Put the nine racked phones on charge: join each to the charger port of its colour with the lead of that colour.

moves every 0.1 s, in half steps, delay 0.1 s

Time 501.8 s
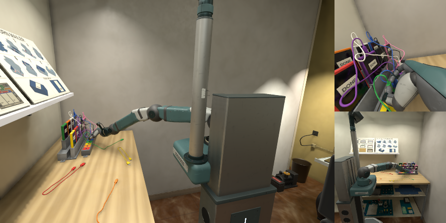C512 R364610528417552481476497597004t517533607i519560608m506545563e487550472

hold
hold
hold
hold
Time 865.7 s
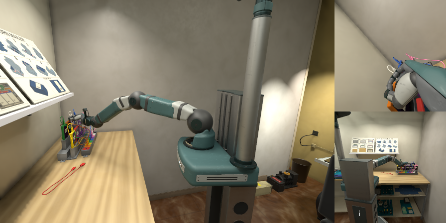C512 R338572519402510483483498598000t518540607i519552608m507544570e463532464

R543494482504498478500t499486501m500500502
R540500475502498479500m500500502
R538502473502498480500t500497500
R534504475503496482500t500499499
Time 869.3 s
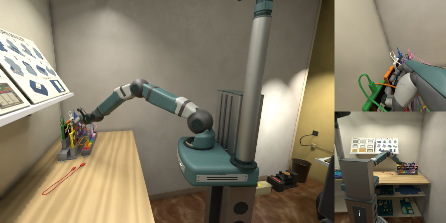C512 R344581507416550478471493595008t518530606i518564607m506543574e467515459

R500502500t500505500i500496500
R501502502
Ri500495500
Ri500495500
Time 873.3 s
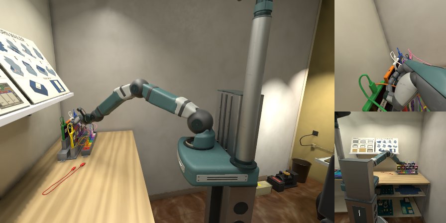C512 R343581507416549478471493595000t518538607i519553608m507544574e467515459

Ri501495498
Rt500500499i500499499
Rt500503497i501496497m499500499
Rt500506496i501493496m500500497
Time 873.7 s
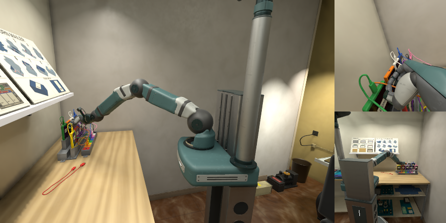C512 R343581507416549478471493595000t518538607i519552608m507544574e467515459

Rt501509496i502492495
Rm500500497
Rm500500497
Rm500500497
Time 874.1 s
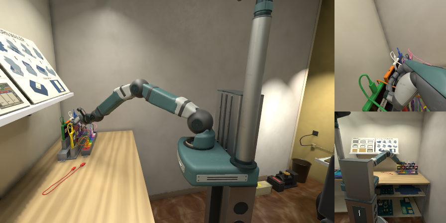C512 R343581507416549478471493595000t518539607i519551608m506544570e467515459

Rm500500497
Rm500500497
Rm500500497
Rm500500497
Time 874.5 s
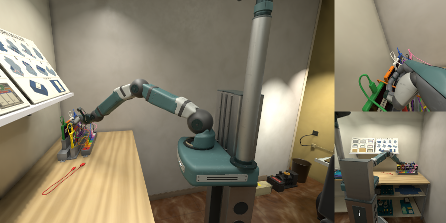C512 R343581507416549478471493595000t518539607i519551608m507544567e467515459

Rm500500497
hold
R502494499499500504500t501509495i502492495m500501498
R504480499496504514500
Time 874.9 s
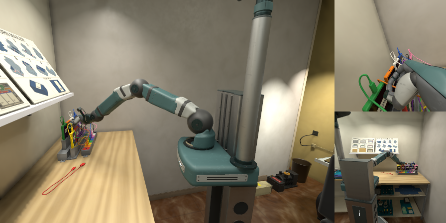C512 R344580507415548478471493595000t518539607i519551608m507544564e467515459

R508466498493506523500
R510460499491506530500
R513454500491506532500
R515450502491504530500
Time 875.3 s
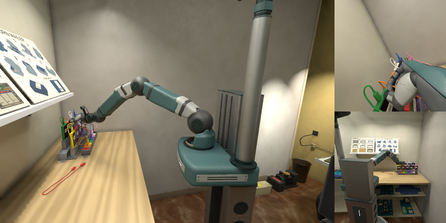C512 R345573507408532479476494597000t518539606i519551608m507545563e468513459

R518448503490504528500
R516450503490504528500
R514460504493502523500
R507478502495502512500
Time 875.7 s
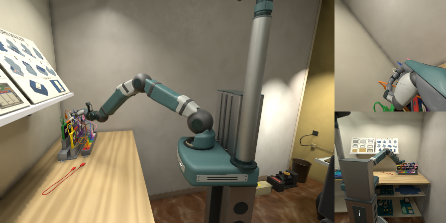C512 R348561507403511480480496598000t518539607i519550608m507545563e470509458

hold
Rt501509495
R500500500500500500500
hold
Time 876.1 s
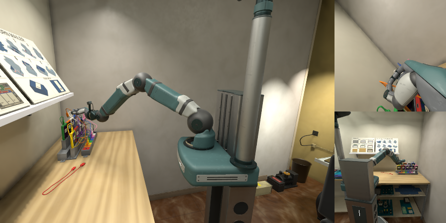C512 R349559507402507481480497598000t518539607i519550608m507545563e470508458

hold
hold
hold
R508518506500502500500
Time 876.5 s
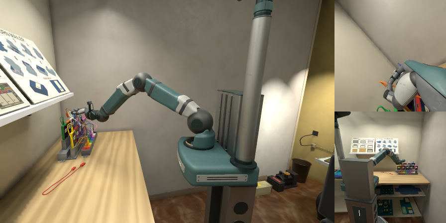C512 R349559507402507481480497598000t518539607i519550608m507545563e470508458

R518536511
R519546513501502497500
R512550511503502495500
R506552506503502491500
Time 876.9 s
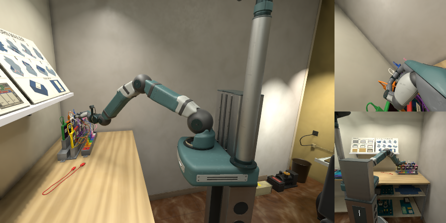C512 R352567510402509482482496598000t518539607i519550608m507545563e470510460

R502550506505500488500
R501550504504500486500
R503548503505500484500
R510538505506500479500
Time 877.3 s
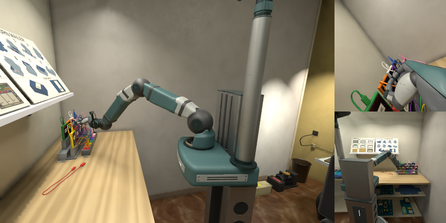C512 R353578511403518483482495598000t518539607i519550608m507545563e468515462

R518524509507500475500
R526512511507500468500
R530508509506498467500
R530504509507498468500
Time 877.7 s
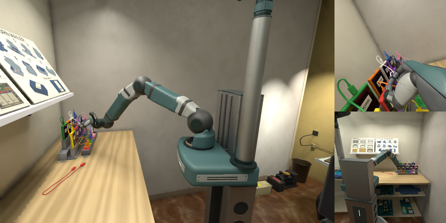C512 R357584513409538484480494598000t518539607i519550608m507545563e470512462

R533504511505498469500
R537504511502498472500
R539504511501500477500
R542502512500500481500
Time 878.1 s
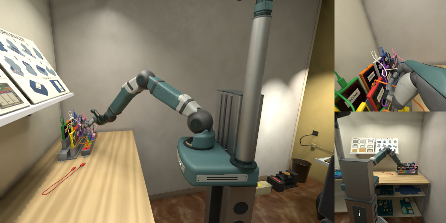C512 R365586515419556483477496597000t518539607i519550608m507545563e474505462

R545500511497502484500
R554496512493506490500
R561488514490510495500i502491494
R567480512486516502500
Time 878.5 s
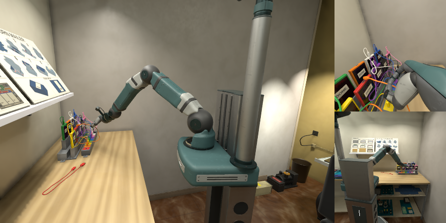C512 R376586518424563484480501598000t518539607i519551608m507545563e479498462

R573476513482520508500
R579482513476524510500
R582494514471528509500
R581514512465532509500
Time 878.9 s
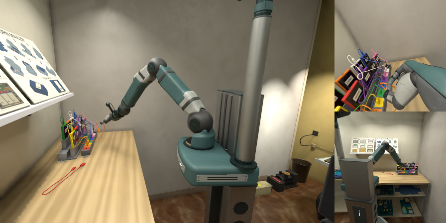C512 R392582520419557487495516599000t518539607i519550608m507545563e488489461

R579530513462534506500
R573536511463532503500
R566536509465532503500
R552528507473526502500
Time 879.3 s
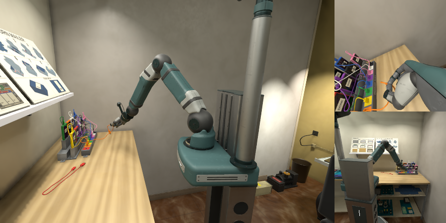C512 R410588523413549495520545587000t518539607i519550608m507545563e495485462

R539522504481518500500
R522512504489510499500
R507504502
hold
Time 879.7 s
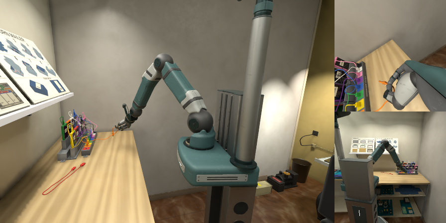C512 R415591524413549498527553581000t518539607i519550608m507545563e496484463

hold
hold
hold
hold
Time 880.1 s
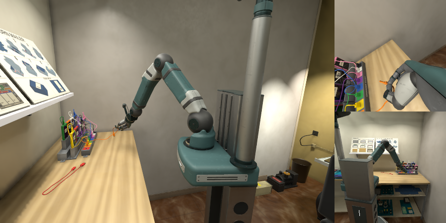C512 R415591524413549498527552581000t518539607i519550608m507545563e496484463

hold
R503502503490508501500
R507506508479518500500
R511508513470526499500
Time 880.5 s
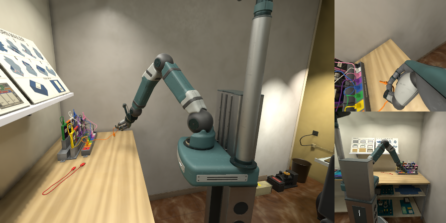C512 R416592525413549500532558575000t518539607i519550608m507545563e496484463

R511510515465532496500
R511510515463536497500
R512510517463538495500
R512510517465540494500
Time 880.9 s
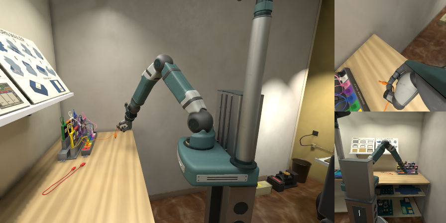C512 R418594528414551508547572550000t518539607i519550608m507545563e496485464

R512508517467542494500
R511510515466542492500
R511514515467542489500
R509522516470540486500
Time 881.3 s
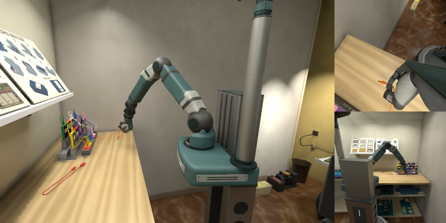C512 R420596532422559520562578513000t518539607i519550608m507545563e494488467

R508530512472538486500
R505536509477532486500
R501538504481526487500
R494538495486518488500
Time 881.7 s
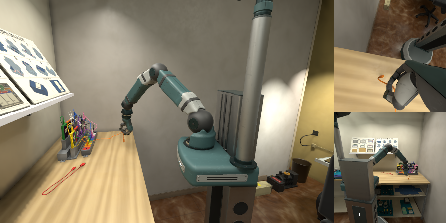C512 R422605534436572527569569479000t518539607i519550608m507545563e488497473

R488536487489510491500
R483530480493502492500
R480526475496498495500
R478524471497496497500
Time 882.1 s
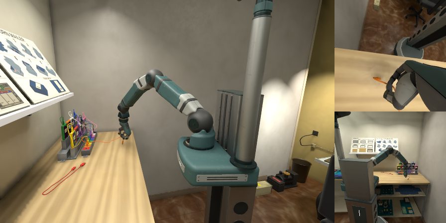C512 R420611531442577525572563472000t518539607i519551608m507545563e484503474

R478524471497496497500
R478524471497496497500
R478522471497494497500
R478520469497494497500
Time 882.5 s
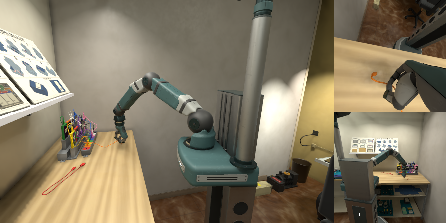C512 R414617524443580521575561473000t518539607i519551608m507545563e479507472

R478520469497496497500
R476520470499496498500
R476518470499496498500
R478518471499496498500
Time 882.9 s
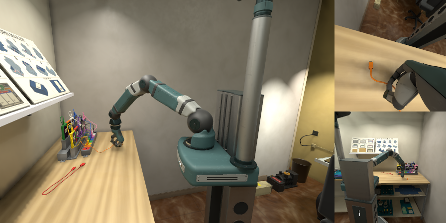C512 R409621517444581518577559474000t518539607i519550608m507545563e475511470

R481514474499496498500
R489508485499498498500
hold
hold
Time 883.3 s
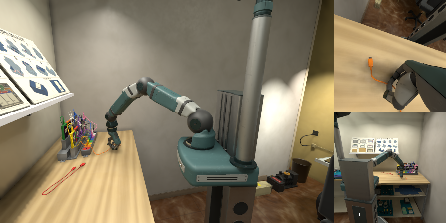C512 R407623513445582516578558475000t518539607i519550608m507545563e473513468

R500500500
hold
hold
hold
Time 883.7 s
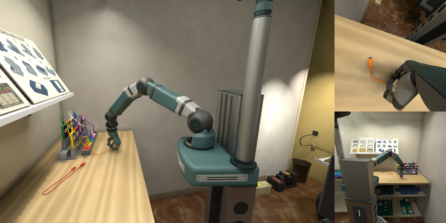C512 R407623513445582516578558475000t518539607i519550608m507545563e473513468

R510500497501488502500
R520502491501474502500
R526502490501466502500
R526500490501464504500
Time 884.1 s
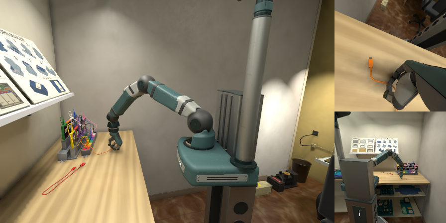C512 R410624512442581508580559488000t518539607i519550608m507545563e475510468

R524500490501468504500
R521500493501474502500
R513502496500484500500
hold
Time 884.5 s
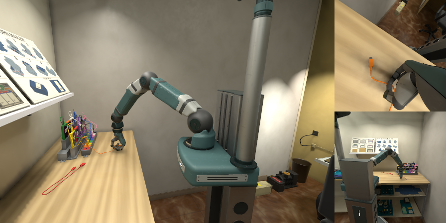C512 R414624510440580497580560504000t518539607i519550608m507545563e477506468

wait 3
Rt501508495i502493495m500500501
Rt500502498i500501498m500501503
Rt500495500i499509500m500499506
Rt499492501i498511500m499498509
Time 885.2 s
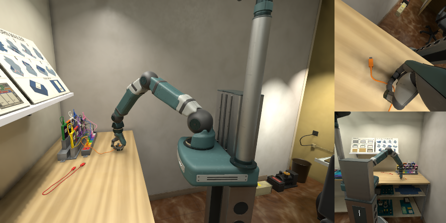C512 R414624510440580497580560504000t518539606i519552607m507545565e477506468

Rt499491501i499511500
Rt500495500i499509501m500500505
Ri499508501m500500502
Ri499508502m500500502
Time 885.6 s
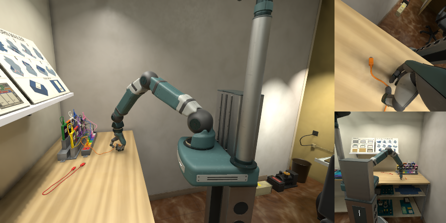C512 R414623510440580497580560504005t518531607i519560606m506543573e477506468

Rm500500501
Ri499507503
R502494499500498500500t499495500i498513502
R503474501500492500500i497514502
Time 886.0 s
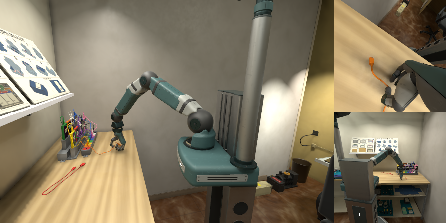C512 R414623510440580497580560504007t518531606i518562606m506543574e477506468

R501458504501482502500t499498500i498509502
R502450506503472503500i500497500
R503458510504460505500t500501500i501493500
R503474516509446508500i501493499
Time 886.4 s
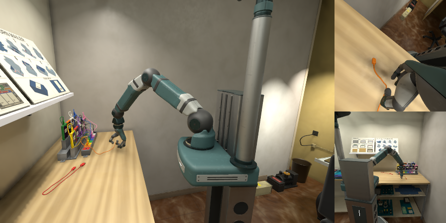C512 R415614510440579488577561518015t517528606i516572609m506543574e481500467

R505486522511434509500
R505490523515430508500
R505492522517430507500i500499500
R505494522519430507500
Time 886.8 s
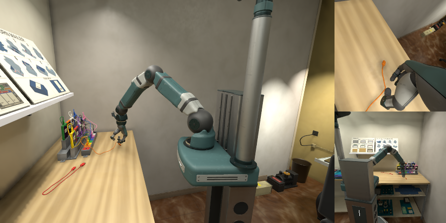C512 R416611514447578467555562557012t517528606i517567608m506543574e485498469

R502494520523428505500
R502498520525430505500
R504502518526432502500
R503508516530432501500
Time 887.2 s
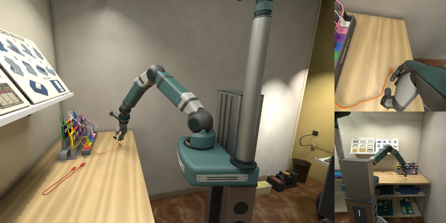C512 R417610518462582457520552583012t517528606i517566608m506543574e486497470

R503514516532432502500
R502518514536434501500
R502520512537436499500
R504520511539438496500
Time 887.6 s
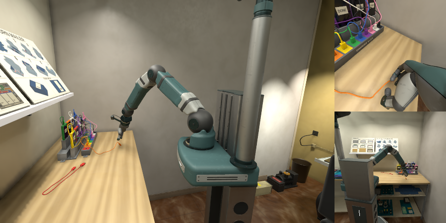C512 R418614522484593466469528591012t517528606i517566608m506543574e487497471

R504520511541440496500
R505522509542442493500
R504520507539448492500
R504516505534458494500
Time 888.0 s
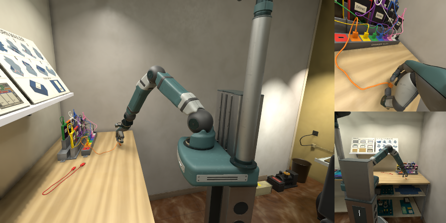C512 R419618525497599489436507576012t517528606i517566608m506543574e486498472

R503510503522474495500
R501504502510488499500
hold
R500500500500500500500
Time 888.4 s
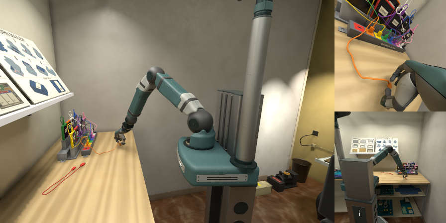C512 R420620526501600506421497561012t517528606i517566608m506543574e486499472

hold
hold
hold
hold
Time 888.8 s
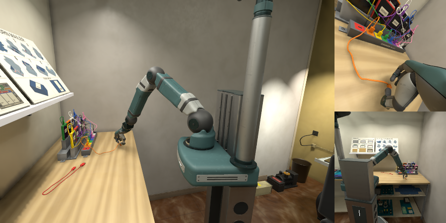C512 R420620526501600506421497561012t517528606i517566608m506543574e486499472

hold
hold
hold
hold
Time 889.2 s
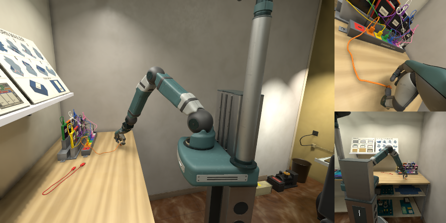C512 R420620526501600506421497561012t517528606i517566608m506543574e486499472

hold
hold
hold
hold
